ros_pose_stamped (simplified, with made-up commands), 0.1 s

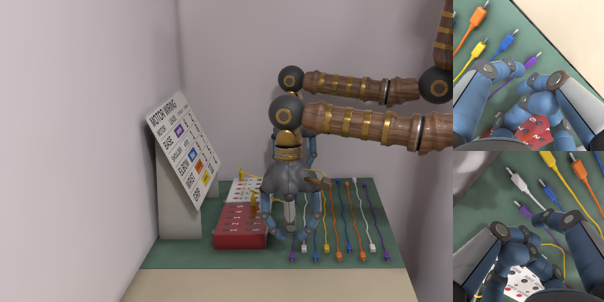R 567 -333 61, 0 0 -100, -8 100 0, 0, tips 0 12 159, 20 0 179, 0 -25 113, -19 0 179. L 567 177 61, 0 0 -100, 1 100 0, 0, tips 0 -9 162, 20 -1 179, 0 25 113, -20 0 178. Base. Camera 522 1474 600, 14 -96 -25, -99 -12 -6
right_pose: {position: {x: 0.5667, y: -0.3329, z: 0.0610}, orientation: {x: 0.041, y: -0.999, z: 0.000, w: 0.001}}
right_gripper: {position: 0.0000}
right_thumb: {thumb_x: 0.0000, thumb_y: 0.0115, thumb_z: 0.1594}
right_index: {index_x: 0.0196, index_y: 0.0000, index_z: 0.1790}
right_middle: {middle_x: 0.0000, middle_y: -0.0247, middle_z: 0.1132}
right_ring: {ring_x: -0.0193, ring_y: 0.0003, ring_z: 0.1790}
left_pose: {position: {x: 0.5667, y: 0.1772, z: 0.0606}, orientation: {x: 0.007, y: 1.000, z: 0.002, w: 0.000}}
left_gripper: {position: 0.0000}
left_thumb: {thumb_x: 0.0000, thumb_y: -0.0094, thumb_z: 0.1623}
left_index: {index_x: 0.0196, index_y: -0.0006, index_z: 0.1790}
left_middle: {middle_x: 0.0000, middle_y: 0.0248, middle_z: 0.1129}
left_ring: {ring_x: -0.0196, ring_y: -0.0001, ring_z: 0.1785}
base: {forward: 0.0000, left: 0.0000, turn_left: 0.000}

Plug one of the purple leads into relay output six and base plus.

right_pose: {position: {x: 0.5669, y: -0.3332, z: 0.0424}, orientation: {x: 0.038, y: -0.999, z: 0.000, w: 0.001}}
right_thumb: {thumb_x: 0.0000, thumb_y: 0.0133, thumb_z: 0.1575}
right_index: {index_x: 0.0197, index_y: -0.0005, index_z: 0.1791}
right_middle: {middle_x: 0.0000, middle_y: -0.0257, middle_z: 0.1135}
right_ring: {ring_x: -0.0195, ring_y: -0.0005, ring_z: 0.1789}
left_pose: {position: {x: 0.5671, y: 0.1758, z: 0.0422}, orientation: {x: 0.006, y: 1.000, z: 0.002, w: 0.000}}
left_gripper: {position: 0.0005}
left_thumb: {thumb_x: 0.0000, thumb_y: -0.0115, thumb_z: 0.1609}
left_index: {index_x: 0.0201, index_y: -0.0010, index_z: 0.1790}
left_middle: {middle_x: 0.0000, middle_y: 0.0257, middle_z: 0.1129}
left_ring: {ring_x: -0.0203, ring_y: 0.0001, ring_z: 0.1785}
base: {forward: 0.0002, left: 0.0000, turn_left: 0.000}
